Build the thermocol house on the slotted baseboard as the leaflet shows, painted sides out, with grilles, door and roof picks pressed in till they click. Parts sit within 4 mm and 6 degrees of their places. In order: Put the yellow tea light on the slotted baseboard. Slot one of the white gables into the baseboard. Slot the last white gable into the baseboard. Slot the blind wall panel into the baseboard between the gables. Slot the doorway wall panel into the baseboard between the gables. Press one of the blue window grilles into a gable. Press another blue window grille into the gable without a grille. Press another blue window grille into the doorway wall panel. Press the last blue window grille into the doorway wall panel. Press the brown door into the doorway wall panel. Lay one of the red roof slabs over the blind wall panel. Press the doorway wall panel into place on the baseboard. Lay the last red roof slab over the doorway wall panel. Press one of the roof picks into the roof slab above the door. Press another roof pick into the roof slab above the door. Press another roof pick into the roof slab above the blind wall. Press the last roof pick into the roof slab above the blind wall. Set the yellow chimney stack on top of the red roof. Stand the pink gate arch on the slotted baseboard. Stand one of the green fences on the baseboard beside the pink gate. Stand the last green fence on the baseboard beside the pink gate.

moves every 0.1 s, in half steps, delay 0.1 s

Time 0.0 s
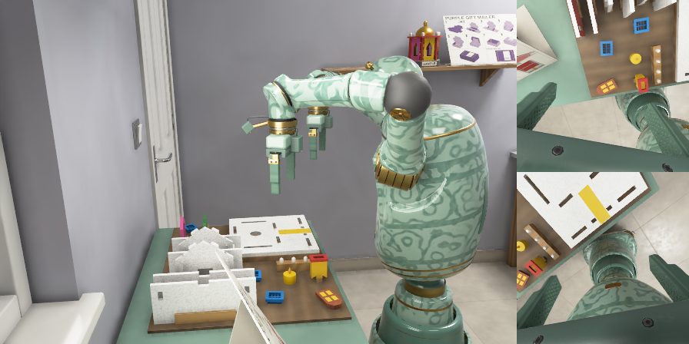C515 R545588618500600500535500594110e569540687 L513582524500600499535500594110e570525480

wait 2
L493498497505496502500
L482498492510490507500e498530475
L471498487517486510500e493550462
L460500486523482513500e490566454
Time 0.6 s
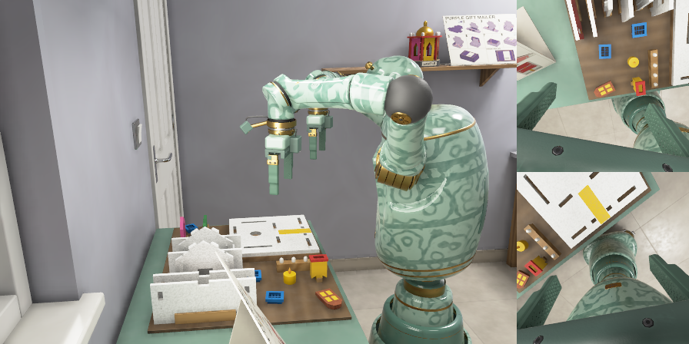C515 R545588618500600500535500594110e569540687 L511582524498600503532498595110e570528478

R503498499 L451502487528478515500e484584453
L443504490533476515500e476598456
L437508498534474511500e464606464
L433512507536474507500e453610477
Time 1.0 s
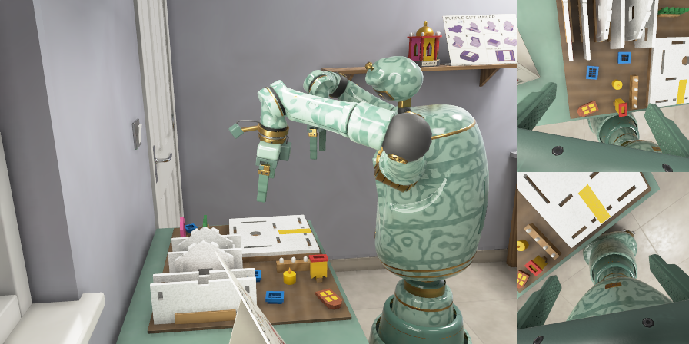C515 R545588618500600500535500594110e569540687 L500582520485596523517479596110e566546468

L433514518537476506500e447608491
L434514530533480504500e443598505
L442510537530484502500e442586516
L451506541526486501500e449570521
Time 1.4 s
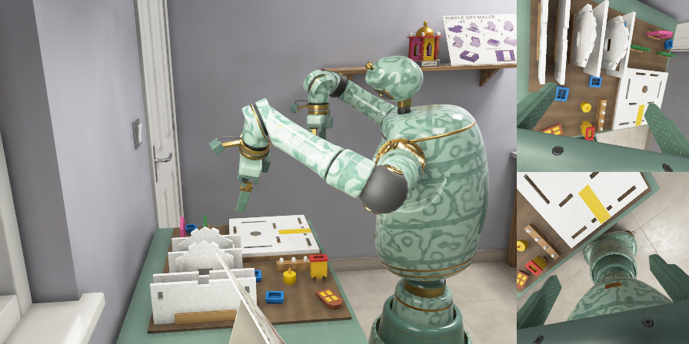C515 R545588618500600500535500594110e569540687 L484586525475585547501451587110e551574467

L460502539520490500500e454550525
L470500533513494499500e463536523
L484500521507496499500e478520514
L494498508
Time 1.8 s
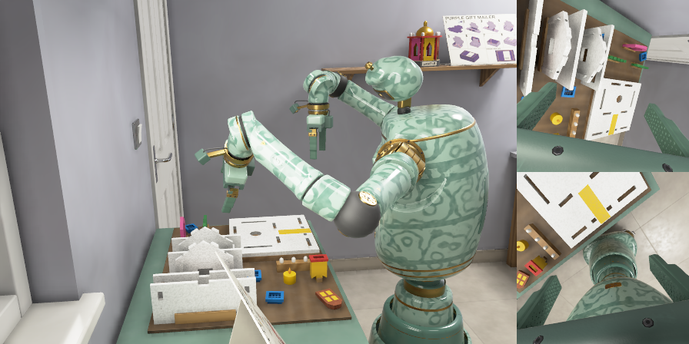C515 R545588618500600500535500594110e569540687 L475587532472578557494440580110e543583471

L499498502502500501500
hold
hold
hold
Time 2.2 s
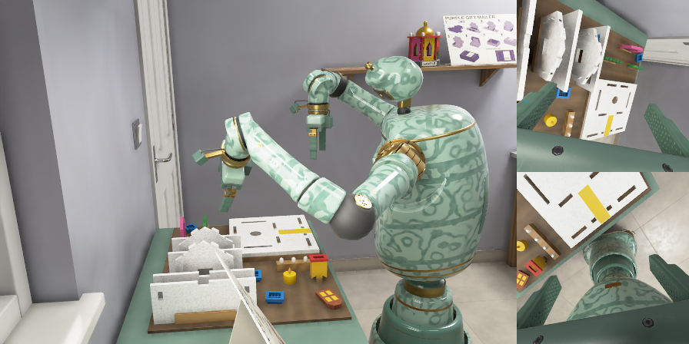C515 R545588618500600500535500594110e569540687 L475587533472577557494439579110e543583471

hold
L503498499
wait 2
L502500501
R499508502e500502500 L502508501e503498497
R499524502e499512502 L499524502e505504494
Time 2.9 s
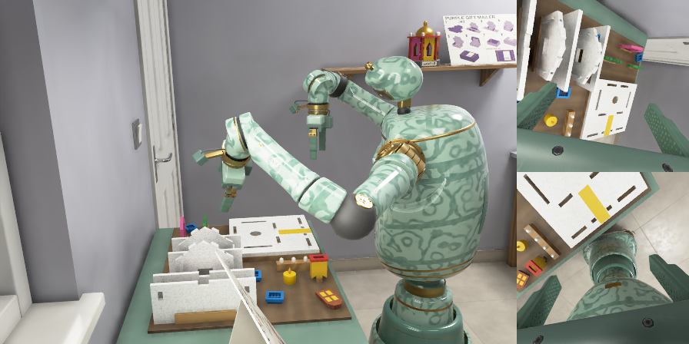C515 R545589618500600500535500594110e569540687 L475587533472577557494439579110e544583471

R497538501e494526504 L499538502498500499500e506514492
R498540499e492532503 L500540500e508518493
R503532499e495526502 L501530498e508516493
R507516499 L505514498502500501500e510510498
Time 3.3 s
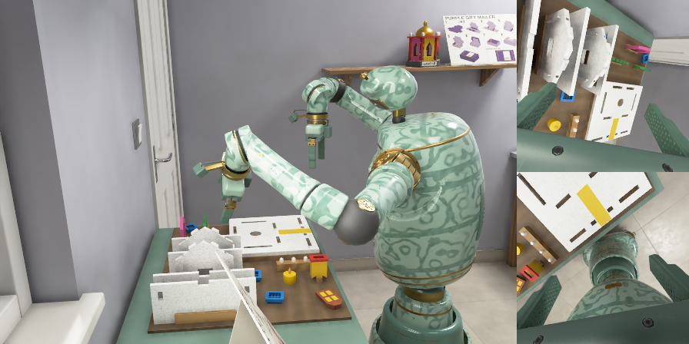C515 R544598618500600500535500594110e568546687 L475596533472578557494440579110e545586469

L505500498
hold
hold
R500500500
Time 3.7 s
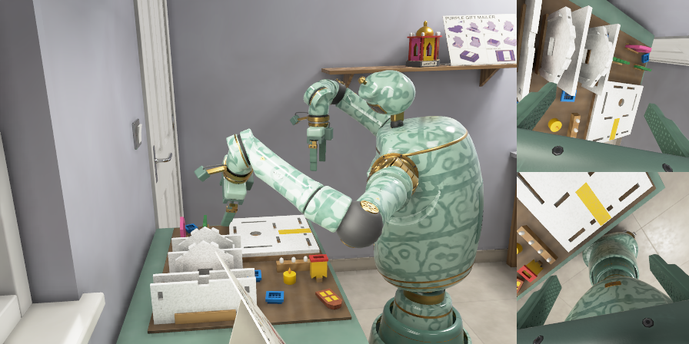C515 R545598618500600500535500594110e568546687 L475596532472577557494439579110e546586469

hold
R505490509497502501500
R510478522490504502500
R518462539483508503500
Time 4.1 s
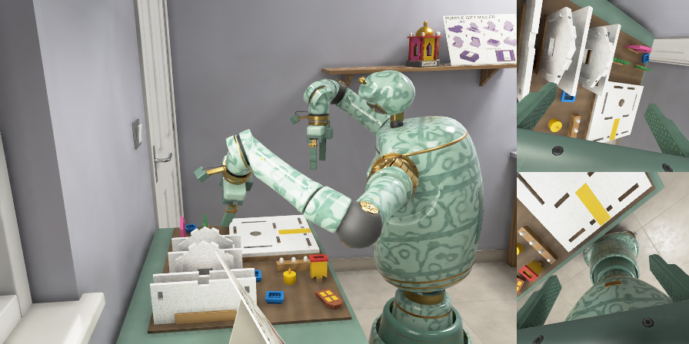C515 R545596620499600499536502593110e569546688 L475596532472577557494439579110e546586469

R524450555476512505500
R527448562472514505500 L502498501
R530452570470514504500
R532458576468514503500
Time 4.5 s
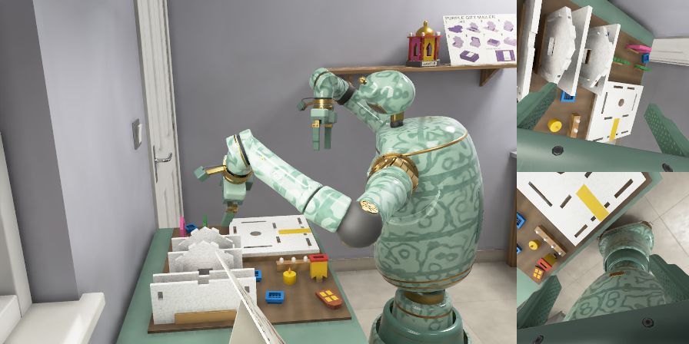C515 R551584634494597477545524586110e585552710 L475596532472577557494439579110e546586469

R532466576468514503500
R529474568469514501500
R525482557473512501500
R521486551478510501500
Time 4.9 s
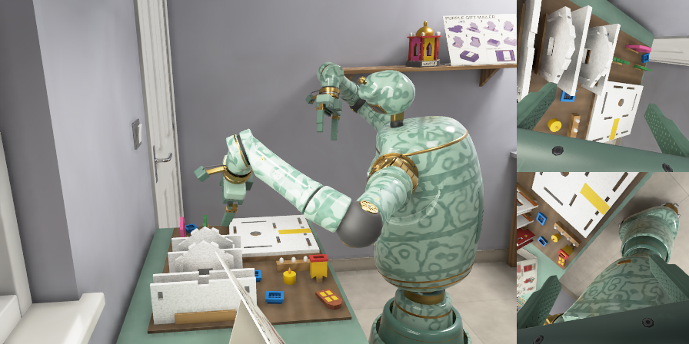C515 R556579648489590457552542575110e600561721 L475596533472577557494439579110e546586469

R523486552477510498500
R523486552477508498500e574532520
R520488548478508499500
R519484550478508499500
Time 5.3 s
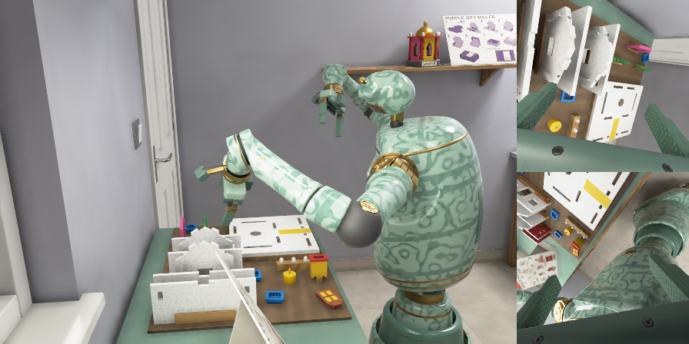C515 R561575661485580441557555560110e620571728 L475596533472577557494439579110e546586469

R522480558474508499500
R522480554475508497500
R519484541481506498500
R509490524489504500500
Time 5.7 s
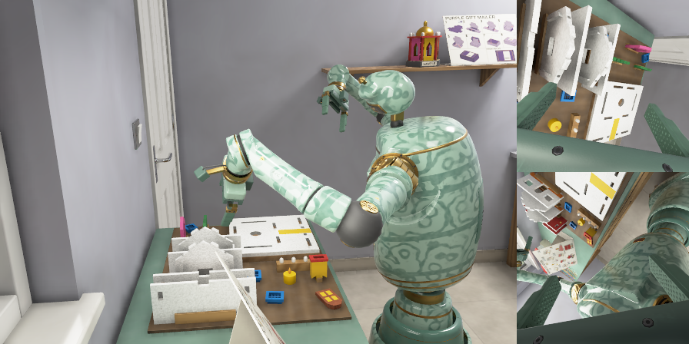C515 R566572672482568429561564546110e632577729 L475596533472577557494439579110e546586469

R505496509
hold
hold
hold
B500500505
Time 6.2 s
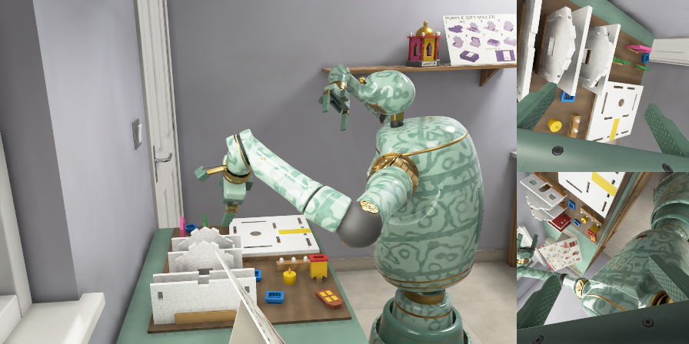C515 R566571673482567428562565544110e633577729 L475596532472577557494439579110e546586469

B500499516
B501498532
B501497547
B501497557
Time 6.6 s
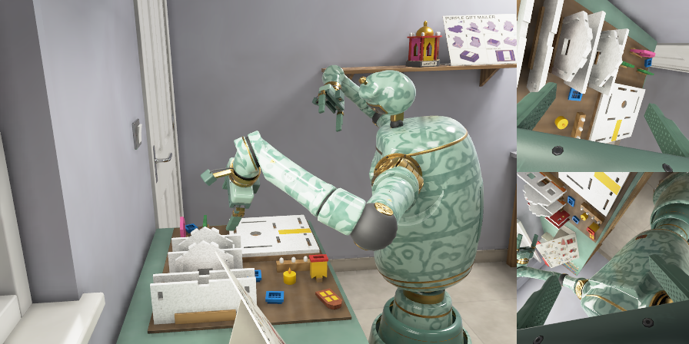C515 R558571669488567427557565550110e620577730 L481596520467577554487439578110e557586463

R501498498 B501496564
B501496568
B501496567
B501497563
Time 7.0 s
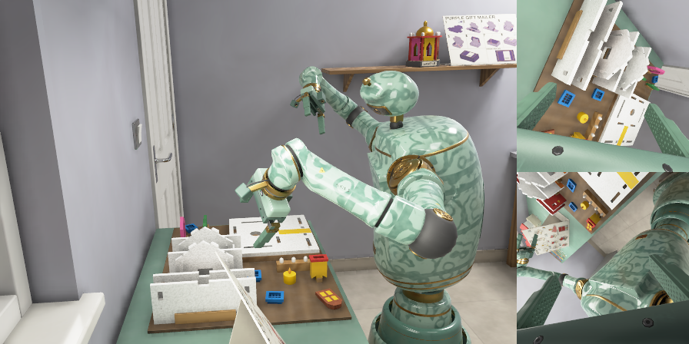C515 R543571655503567426546565561110e591577727 L497596494456577547471439574110e584586453

B501497554
B501498541
B501499526
hold
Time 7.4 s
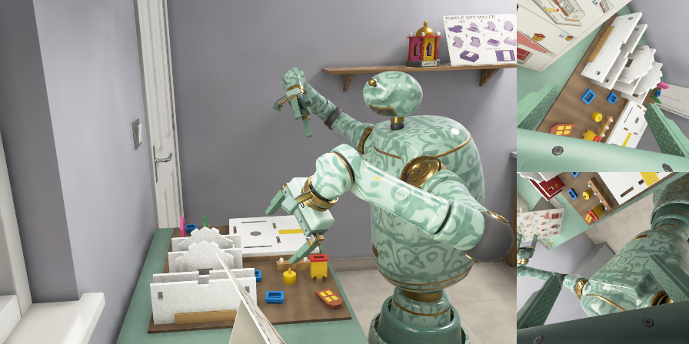C515 R535571644513567427538565566110e573577723 L511596478451577540462439569110e602586450

hold
hold
hold
hold
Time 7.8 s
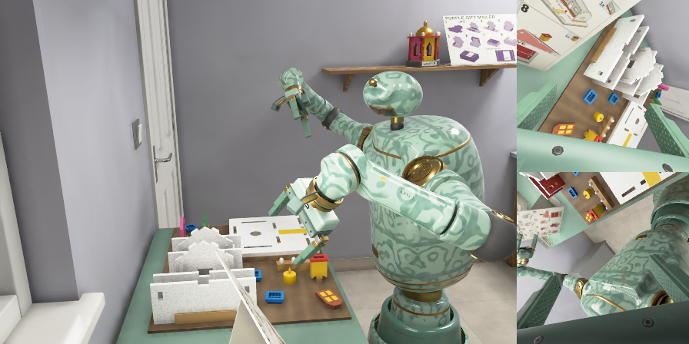C515 R535571644513567427538565566110e573577722 L511596478451577540462439569110e602586450

L505514518499506493460
L509530539499514487460
L508540554499520482460
L510542560496522479477
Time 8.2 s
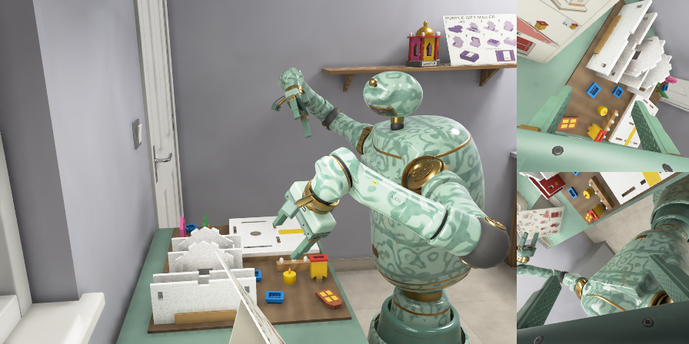C515 R535571644513567427538565566110e573577722 L512602485462581544463443573067e595592451

L510536560496520480500
L509530559496520485500
L508532569493524486500
L507536582489526486500
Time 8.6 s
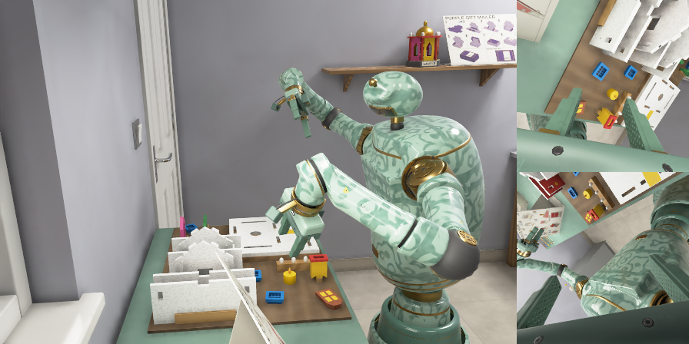C515 R535571644513567427538565566110e573577722 L514610499480587546469450581052e584598454

L505538590484530486500
L506538593483532488500e418522540
L507538591482532492500e420520545
L508538589480532495500e425514550
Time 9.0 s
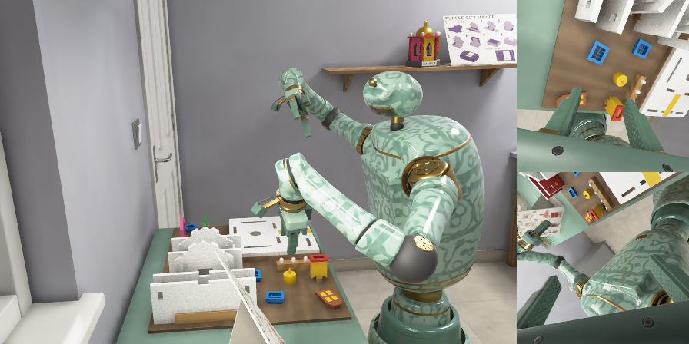C515 R535571644513567427538565566110e573577722 L515619519498593536485464592052e566602462

L509540587477532498500e427510555
L508542585476532500500e430510558
L508546580476534505500e435512563
L509546577476534509500e443512564
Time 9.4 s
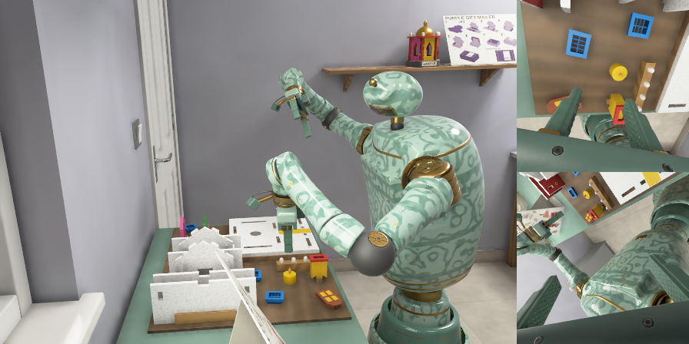C515 R535571644513567427538565566110e573578722 L516629538506598518510482598052e550604475

L510540561480528511500e457508555
L507536547483522508500e469500541
L506546536486518507500
L507556529490514507500
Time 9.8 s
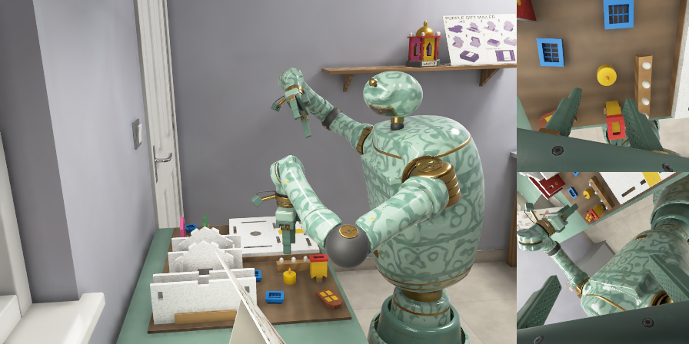C515 R535571644513567427538565566110e573577722 L517639549502600502528497596052e542606486

L505550518496508505500
L503538508
L502520501
L501506498
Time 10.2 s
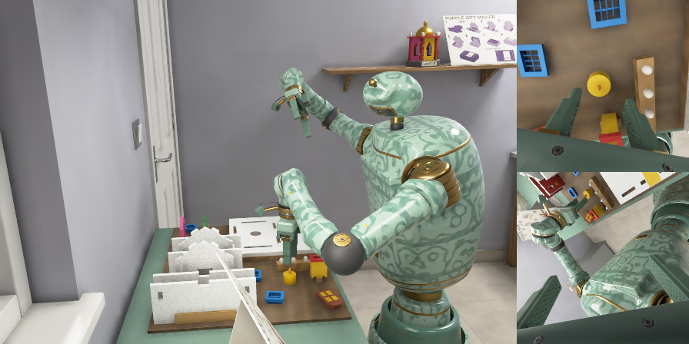C515 R535571644513567427538565566110e573577722 L518648552500600500532500595052e543612488

hold
hold
L498516495498500499500
L495532491499500497500
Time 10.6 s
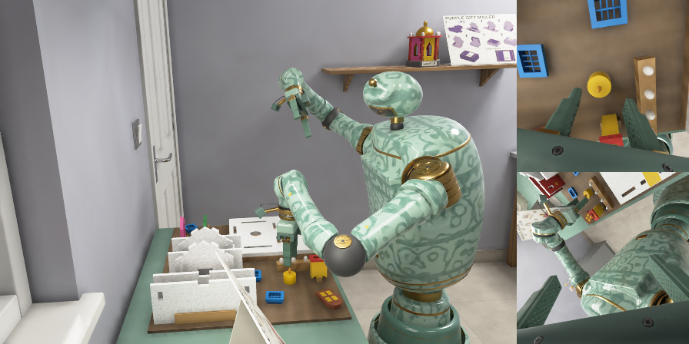C515 R535571644513567427538565566110e573577722 L518649551500600500532500595052e543613488

L496540494e515538505
L497540497e516540507
L501536498e515534507
L502530501e513526506
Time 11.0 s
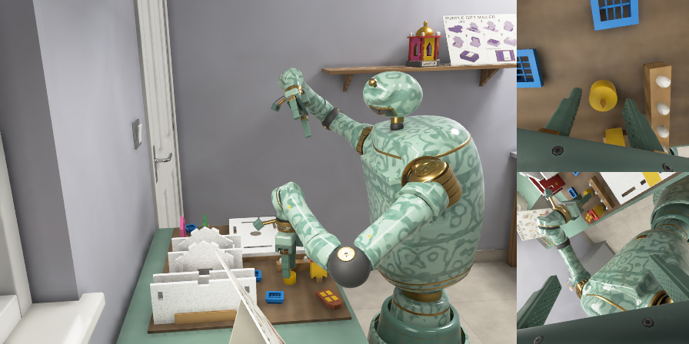C515 R535571644513567427538565566110e573577722 L517658550501600499532500595052e547621489

L502516501e507514503
L500504500500500500500
hold
L500498500500500500496
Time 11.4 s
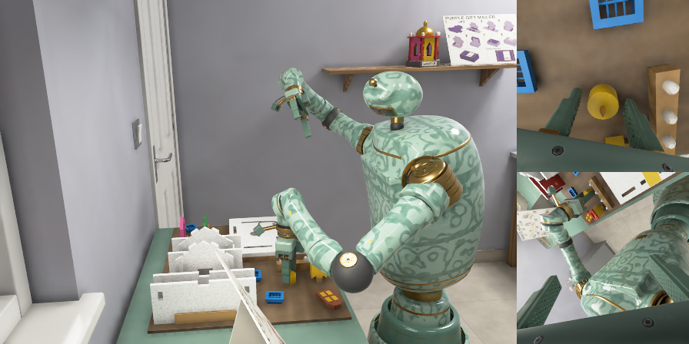C515 R535571644513567427538565566110e573577722 L517661550502600499532500595052e548623489

hold
L503500499500500500496
hold
L500500500500500500496
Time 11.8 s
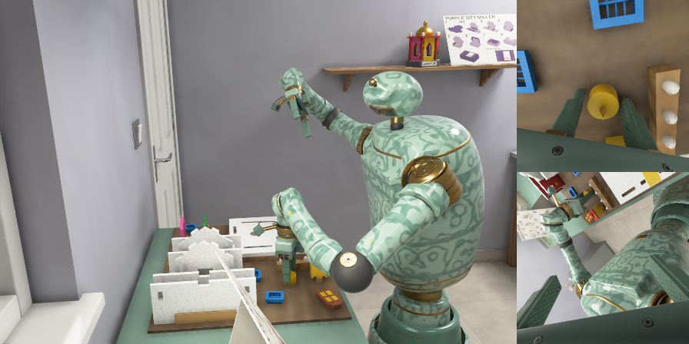C515 R535571644513567427538565566110e573577722 L517661550502600499532500595044e548623489

L500498500
L500498500500500500496
hold
L502500501500500500496
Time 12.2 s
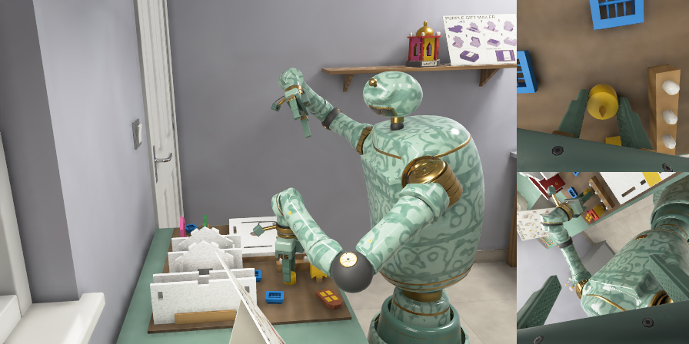C515 R535571644513567427538565566110e573577722 L517661550502600499532500595036e548623489

hold
L502496501500500500496
L501476498
L501454498
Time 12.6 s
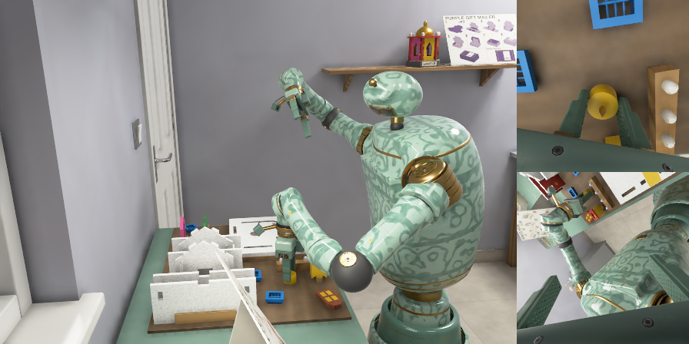C515 R535571644513567427538565566110e573577722 L517659550502600499532500595035e547621489

L501432498
L501422498e474436495
L500434500e481446498
L502452501e487460501
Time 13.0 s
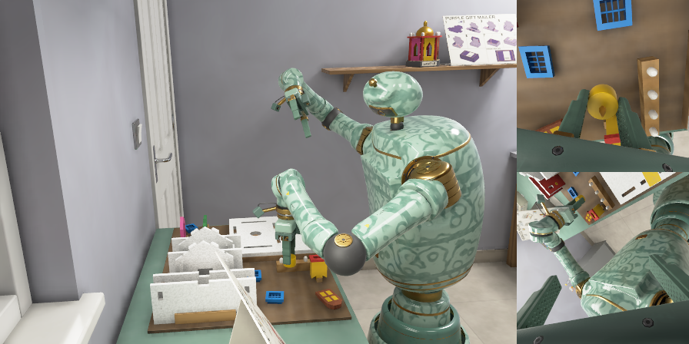C515 R535571644513567427538565566110e573577722 L517644550501600500532500595035e542609487

L502476501
L500492500
hold
hold
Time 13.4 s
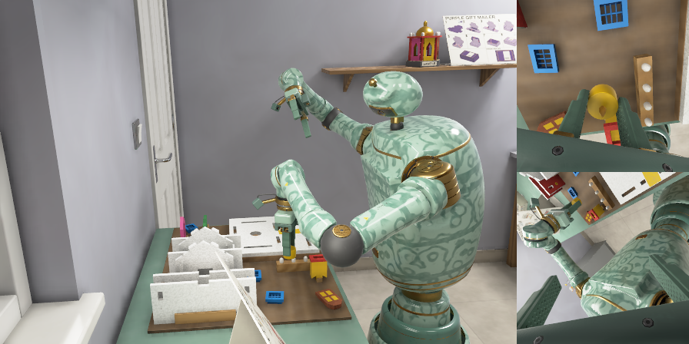C515 R535571644513567427538565566110e573577722 L517641550502600500532500595035e541606487

B500499500
B502492500
B507479500
B511466500
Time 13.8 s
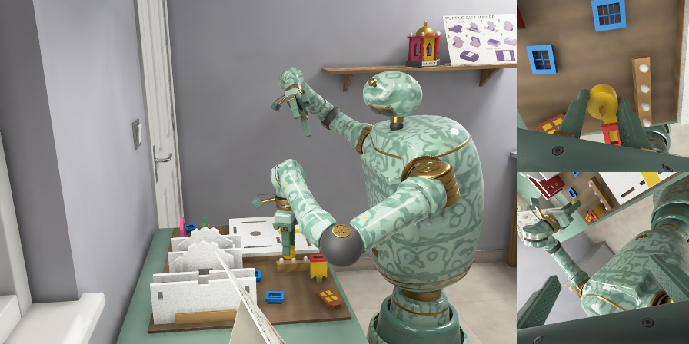C515 R534571647513567427537565566110e571577727 L516641553501600500532499595035e540606491

B514456500
L501500503498500499500 B516448500
B517446500
B516450500
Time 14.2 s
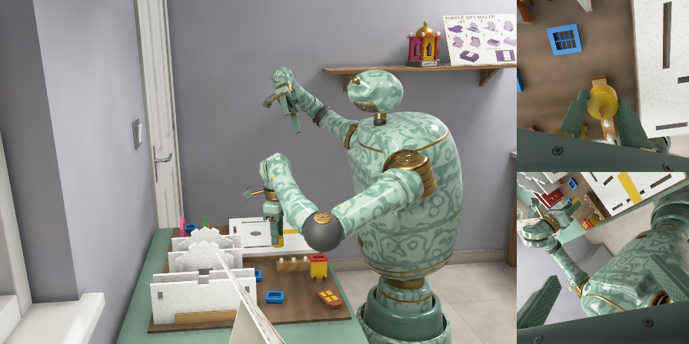C515 R525571669513567427538565566110e563577748 L507641575502600499532500595035e531606513

B514457500
B510468500
B505482500
hold
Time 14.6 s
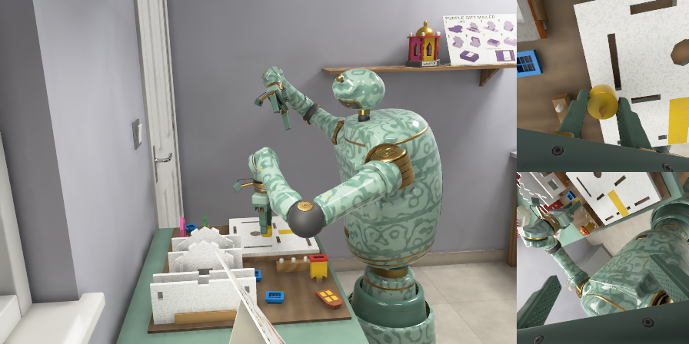C515 R519571684513567427538565566110e557577762 L501641590502600499532500595035e526606527

hold
hold
hold
hold
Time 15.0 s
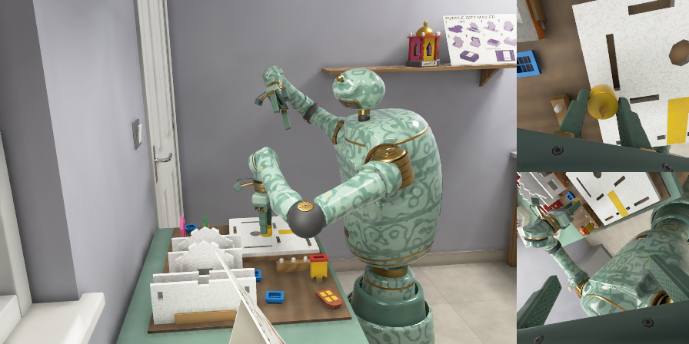C515 R519571683513567427538565566110e557577762 L502641589502600499532500595035e526606527

hold
L501498498
hold
hold
hold
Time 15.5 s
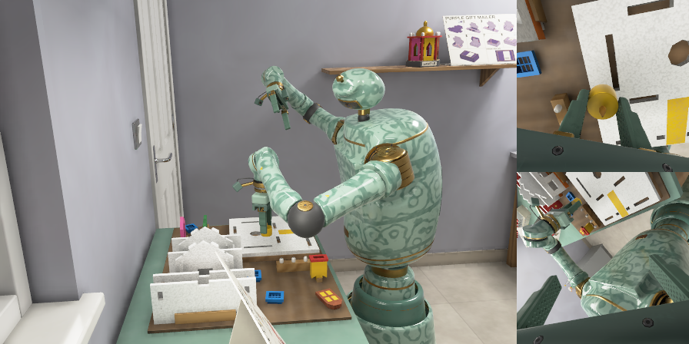C515 R520571684513567427538565566110e557577762 L502641589502600499532500595035e526606527

L497490516500494500500
L492484538500486500500
L486482555499480502500
L484484565499476502500e468480556
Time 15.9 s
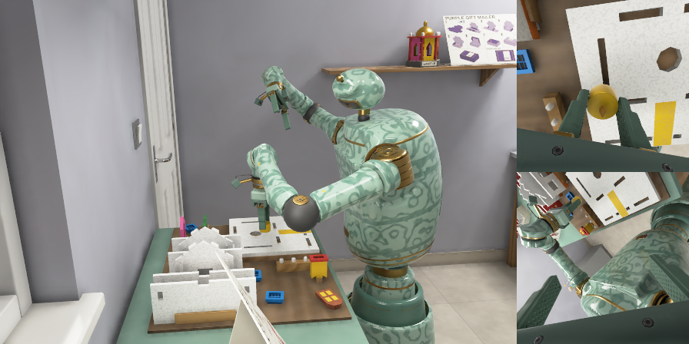C515 R520571684513567427538565566110e557577762 L499638597502600499523501597035e521602533

L485492561502478501500
L488500556502480501500
L486512560501478503500
L483524567501474503500e485516563
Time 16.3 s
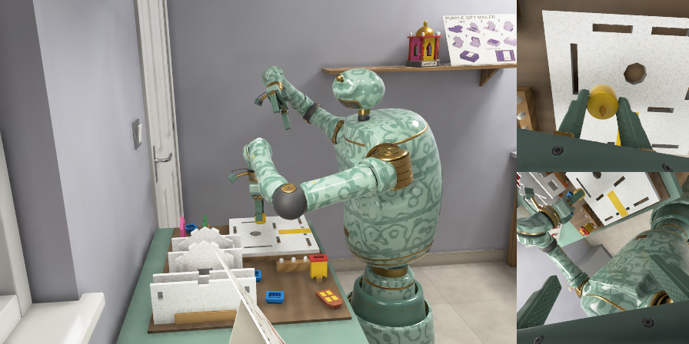C515 R520571683513567427538565566110e557577762 L496638610502600499506501600035e516600545

L484540561502478501500
L488550545502484501500
L494546524501490503500
L499536506
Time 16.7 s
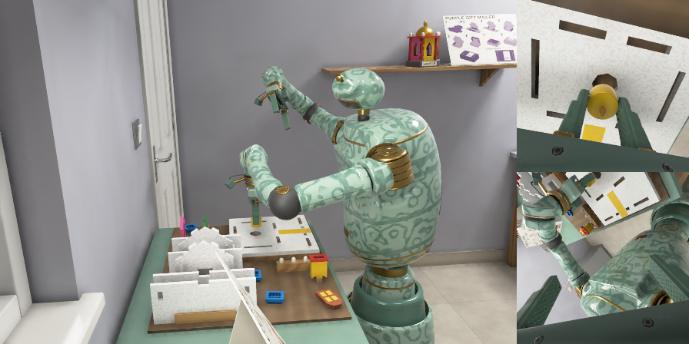C515 R519571684513567427538565566110e557577762 L493648620501600499492501600035e515607555

L503520499
hold
hold
hold
L500506500
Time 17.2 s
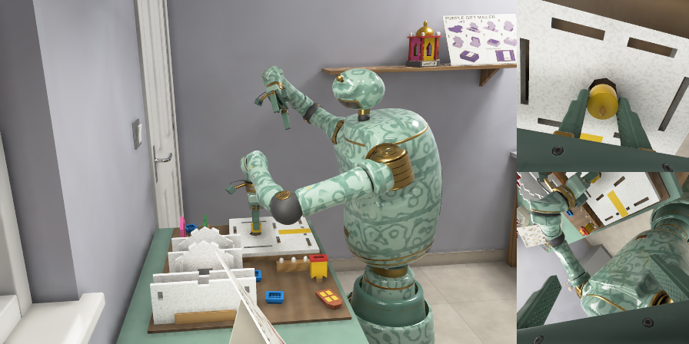C515 R520571684513567427538565566110e557577762 L493651620501600499492501600035e516609555

L498514499499500497500
L498522499e506522505
L498524499
L500516500
